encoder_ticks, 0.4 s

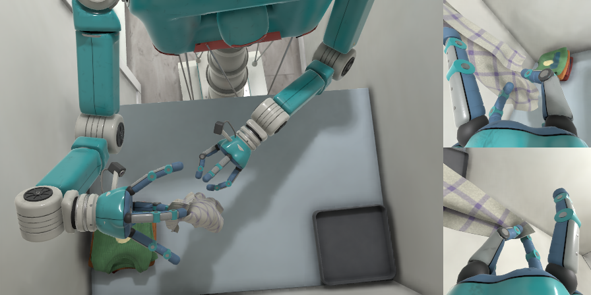R joints 52 19 21 95 92 -98 -17, 497 -177 1326, 15 98 -14, 25 10 96, 0, tips 0 4 121, 75 0 122, 0 9 127, -84 0 118. L joints 24 2 -43 105 15 -32 96, 443 -132 1088, 58 -82 -7, -81 -58 5, 22, tips 0 18 123, 95 0 110, 0 -18 123, -97 0 108. Torso joints 554. Base. Camera 482 -100 1932, -13 2 -99, 16 99 0
2639,2266,2285,3133,3092,931,1852,0,0,4,121,75,0,122,0,9,127,-84,0,118,2316,2066,1559,3239,2223,1684,3141,22,0,18,123,95,0,110,0,-18,123,-97,0,108,554,0,0,2048

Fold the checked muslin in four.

2639,2267,2285,3133,3093,931,1852,0,0,33,91,75,0,122,0,-39,70,-85,0,118,2297,2040,1559,3234,2182,1684,3135,22,0,18,123,96,0,108,0,-18,123,-97,0,108,554,0,0,2048
